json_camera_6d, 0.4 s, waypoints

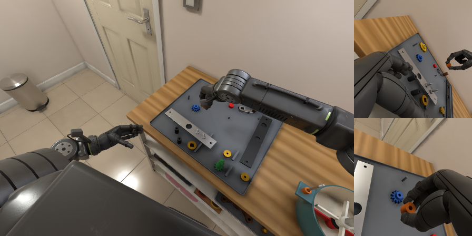R 109 -51 600, 0 58 82, -28 -78 55, 10, tips 13 26 104, 21 49 105, 5 48 105, -8 34 48, -18 34 43. L -140 61 527, 99 12 -5, -10 54 -84, 81, tips 13 10 103, 18 -89 104, 3 -90 105, -11 -90 102, -24 -88 86. Base. Camera 588, 0 -59 -81
{"right": {"position": [0.109, -0.051, 0.600], "rotation": [-0.959, 0.230, -0.166, -0.284, -0.782, 0.555], "gripper": 0.010, "thumb": [0.013, 0.026, 0.104], "index": [0.021, 0.049, 0.105], "middle": [0.005, 0.048, 0.105], "ring": [-0.008, 0.034, 0.048], "little": [-0.018, 0.034, 0.043]}, "left": {"position": [-0.140, 0.061, 0.527], "rotation": [0.074, -0.834, -0.547, -0.105, 0.539, -0.836], "gripper": 0.081, "thumb": [0.013, 0.010, 0.103], "index": [0.018, -0.089, 0.104], "middle": [0.003, -0.090, 0.105], "ring": [-0.011, -0.090, 0.102], "little": [-0.024, -0.088, 0.086]}, "base": [0.000, 0.000, 0.000]}

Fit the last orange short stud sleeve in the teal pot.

{"right": {"position": [0.178, -0.029, 0.518], "rotation": [-0.984, 0.145, -0.107, -0.180, -0.797, 0.577], "gripper": 0.000, "thumb": [0.014, 0.036, 0.101], "index": [0.019, 0.043, 0.104], "middle": [0.005, 0.044, 0.103], "ring": [-0.008, 0.034, 0.048], "little": [-0.017, 0.033, 0.044]}, "left": {"position": [-0.140, 0.061, 0.527], "rotation": [0.074, -0.834, -0.547, -0.104, 0.539, -0.836], "gripper": 0.081, "thumb": [0.013, 0.010, 0.103], "index": [0.018, -0.089, 0.104], "middle": [0.003, -0.090, 0.105], "ring": [-0.011, -0.090, 0.102], "little": [-0.024, -0.088, 0.086]}, "base": [0.000, 0.000, 0.000]}
